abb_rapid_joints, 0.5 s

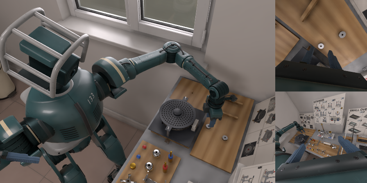R joints 120 88 -61 123 -50 74 9, 315 -243 458, 56 68 -47, 73 -67 -10, 110. L joints 71 80 -74 95 87 -88 -121, 416 475 72, 0 0 -100, 71 -71 0, 47. Torso joints 374. Base. Camera 665 -185 994, -51 45 -74, 71 71 -6
T_ROB_R: MoveAbsJ [120.1,88.1,-60.6,122.8,-49.9,73.7,8.9], vmax, fine, tool0;
T_ROB_R: g_MoveTo 110.0;
T_ROB_L: MoveAbsJ [71.3,80.0,-73.6,94.9,86.6,-88.1,-120.7], vmax, fine, tool0;
T_ROB_L: g_MoveTo 47.0;
Set_torso [373.7];
Set_base [0.0,0.0,0.0];

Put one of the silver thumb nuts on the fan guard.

T_ROB_R: MoveAbsJ [120.1,88.0,-60.6,122.8,-49.9,73.7,9.0], vmax, fine, tool0;
T_ROB_L: MoveAbsJ [69.5,80.0,-74.3,94.8,86.1,-85.5,-120.7], vmax, fine, tool0;
T_ROB_L: g_MoveTo 43.0;
Set_base [-0.1,0.0,0.0];
